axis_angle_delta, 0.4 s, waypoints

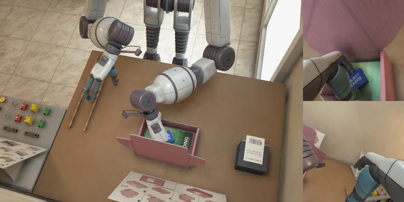R 595 -102 1042, 34 -8 -94, 84 -41 34, 118, tips 21 -11 153, 30 127 154, 6 130 155. L 687 173 850, -12 16 -98, -76 -65 -1, 50, tips 21 -18 153, 30 -89 154, 6 -88 154. Base. Camera 1055 334 2087, -40 -19 -90, -28 96 -8

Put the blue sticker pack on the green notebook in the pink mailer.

right position: 0.0 0.0 0.0; gripper: 8.6; thumb: 0.0 1.8 0.1; index: 0.0 -1.8 0.0; middle: 0.0 -1.7 0.0
left position: 0.0 0.0 -0.1; rotation: -0.41 0.66 -0.64 0.3; gripper: 5.2; thumb: 0.0 0.1 0.0; index: 0.0 -0.2 0.0; middle: 0.0 -0.1 0.0
base: 0.0 0.0 0.0
